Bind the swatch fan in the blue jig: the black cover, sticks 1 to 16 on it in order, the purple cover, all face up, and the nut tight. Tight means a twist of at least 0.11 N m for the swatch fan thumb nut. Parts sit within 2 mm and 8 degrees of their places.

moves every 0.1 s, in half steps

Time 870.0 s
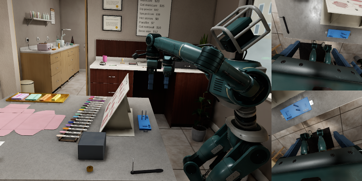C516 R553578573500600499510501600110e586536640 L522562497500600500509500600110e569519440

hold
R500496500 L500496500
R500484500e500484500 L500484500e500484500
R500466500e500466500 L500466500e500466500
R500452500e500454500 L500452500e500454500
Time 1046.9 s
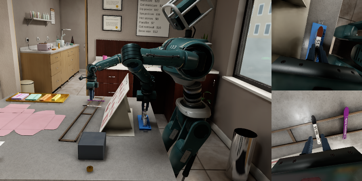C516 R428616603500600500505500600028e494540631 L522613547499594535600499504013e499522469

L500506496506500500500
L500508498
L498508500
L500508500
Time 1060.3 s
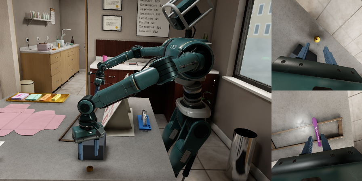C516 R430616633481598501506500600028e507535656 L461620430500600500413500450049e527529430

hold
R500506500
R498516500
R498534500
R498546500
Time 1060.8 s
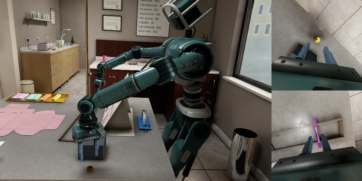C516 R430620633481598501506500600028e506537654 L461620430500600500413500450049e527529430

R498550500500500498500
R498544500
R498534500
R500522500
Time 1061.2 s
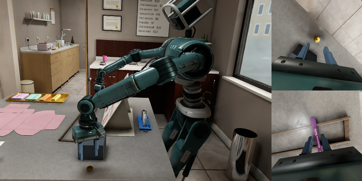C516 R430629633482598501506500600028e505542651 L461620430500600500413500450049e527529430

R500510500
R500504500500500500472
hold
hold
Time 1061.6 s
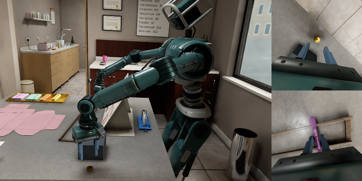C516 R429630634482598501506500600020e505543650 L461620430500600500413500450049e527529430

hold
hold
hold
R500498500
R500484500
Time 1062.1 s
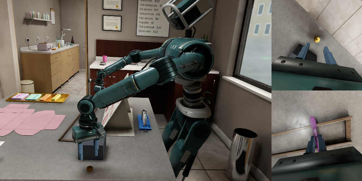C516 R430630633482598501506500600012e505543650 L461620430500600500413500450049e527529430

R504466498
R513436491500504502500
R525412480500510502500
R542394465500516502500
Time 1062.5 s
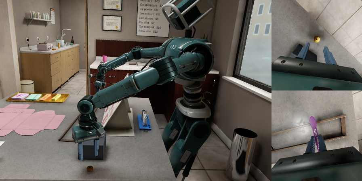C516 R432618631480598502509500600012e507536656 L461620430500600500413500450049e527529430

R555390455500518502500e528434540
R561390452500520502500
R561390452500522500500
R561388450500522500500
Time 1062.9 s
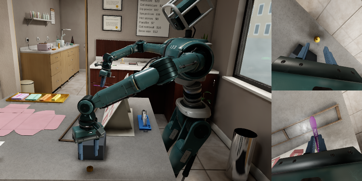C516 R444595622479598505523500597012e514524663 L461620430500600500413500450049e527529430

R561390450500522502500
R563390450500522502500
R565394448502522500500e506452498
R573400444502524500500e499448488
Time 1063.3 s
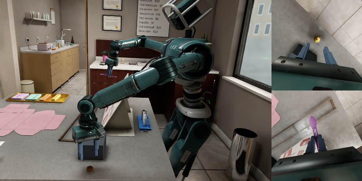C516 R455575613478597508536501593012e516514665 L461620430500600500413500450049e527529430

R580410439500526500500e497450484
R590424434500528498500e491454477
R600436432500530496500e486452469
R604450430500530496500
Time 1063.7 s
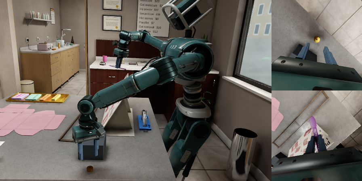C516 R476556598480597513555500583012e515504660 L461620430500600500413500450049e527529430

R608462427498530496500
R612480423498532496500
R611498421498536496500e470452428
R605526420496540496500e465458412
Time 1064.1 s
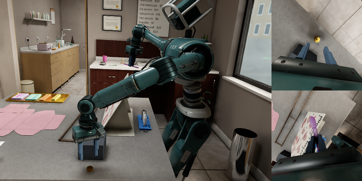C516 R498551582485598516573500568012e510495648 L461620430500600500413500450049e527529430

R595552418496542496500e458472398
R578580423498542496500e451496389
R560600428498542496500e451518385
R542614435498542498500e453538391
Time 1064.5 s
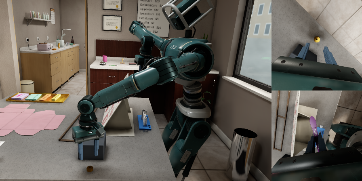C516 R514566566491598519590500544012e500492626 L461620430500600500413500450049e527529430

R532620440496540498500e460552396
R527624444498538498500
R525626446498536498500
R521618453498532500500
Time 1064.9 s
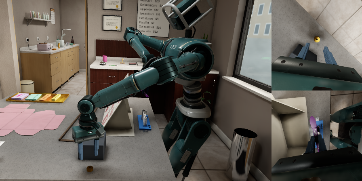C516 R520591555497598520599499517012e493505605 L461620430500600500413500450049e527529430

R518604461498526500500
R511578475498516500500
R503548490
R500522498
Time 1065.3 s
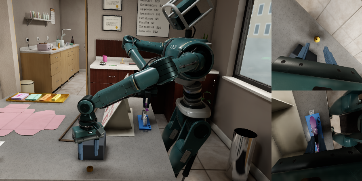C516 R522608549499598519600500504012e491517596 L461620430500600500413500450049e527529430

hold
hold
hold
R496506492500502500500
R489512487
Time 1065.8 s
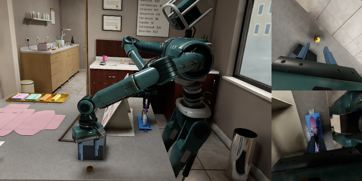C516 R521610549499598519600500504012e491518595 L461620430500600500413500450049e527529430

R489514487
R493512490
R498510494
R500508498
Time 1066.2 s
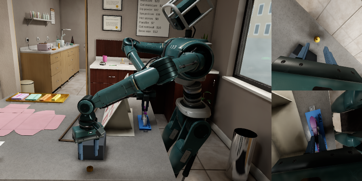C516 R520612547500598519600500504012e491520594 L461620430500600500413500450049e527529430

R500508500
R500508500
R500508500
R500508500
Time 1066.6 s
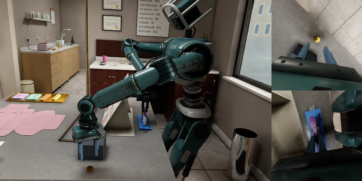C516 R520614546499598519600500504012e491521593 L461620430500600500413500450049e527529430

R500510500
R500510500
R500506500
hold
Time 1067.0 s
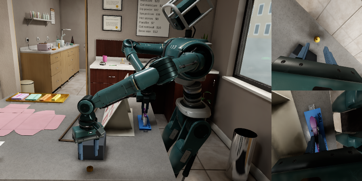C516 R520616547500598519600500504012e491522593 L461620430500600500413500450049e527529430

hold
hold
R500502500 L502508498
R500504500 L504518496
R500506500 L506534492
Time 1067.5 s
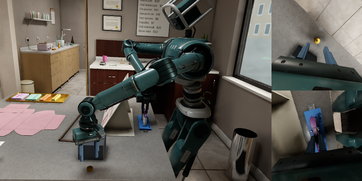C516 R520616547499598519600500504012e491523593 L462622430500600500413500450049e527530430

R500506500 L508544492
L506548494
R500502500500500500516 L502544498
L500536500
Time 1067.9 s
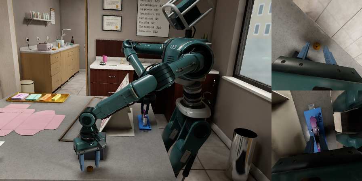C516 R520617547499598519600500504023e491523593 L463632428500600500413500450049e526535431

L500524500
L500512500
L500504500500502500460
L500500500500500500460
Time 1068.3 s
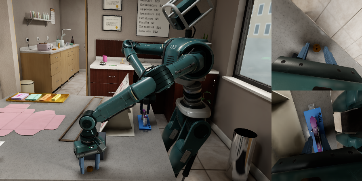C516 R520617547499598519600500504028e491523593 L463634428500600500413500451044e525537432

L500500500500500500460
L500500498500500500460
hold
L500500500
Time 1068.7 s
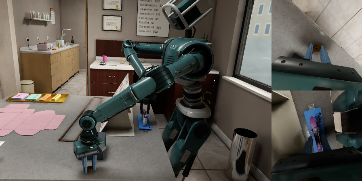C516 R520617547499598519600500504028e491523593 L463634428500600500413500451023e525537432

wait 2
R500498500
R500486500
R500470502e500474506
R502444508e501456516
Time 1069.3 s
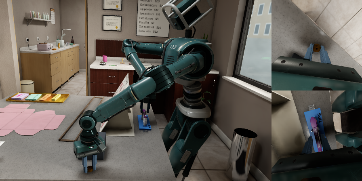C516 R520614547499598519600500504028e491521593 L463634428500600500413500451023e525537432

R505420516e504442526 L500498500
R510398527502500500500 L502484500
R512388537504500500500 L510470501498494500500e511472487
R504384538 L545468511498474500500e540462468
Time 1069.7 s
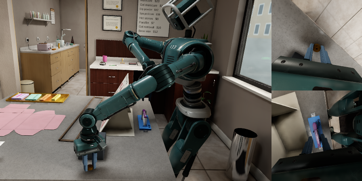C516 R522594552499598520600500504028e492507601 L464631428500600500414500449023e526535431

R490382533 L581472521498452498500e571466452
R465386520500502500500 L614484529498434496500e601488444
R442394509498500500500 L624494537498426496500e605498452
R422404503496500500500 L623500553500424498500e592498464
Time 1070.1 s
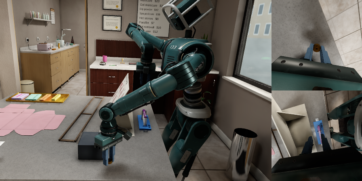C516 R516570557499598519600500504028e497495616 L485628434501600498442499418023e544531421

R408414498 L613500573500426500500e573496478
R396430496 L594500595500432500500e547500487
R388442497 L579500611502440502500e522504495
R392458501502500500500 L561500623502446504500e490506503
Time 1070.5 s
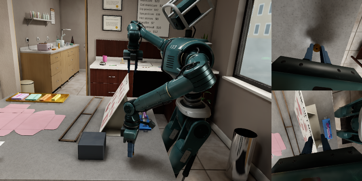C516 R498556557499598517600500504028e499492622 L503627449501600499482499402023e555530417

R404472502 L554500629500450506500
R430486502502500502500 L550500627500452506500
R456492501502500502500 L550500627500452506500
R480496499 L548498627500454506500
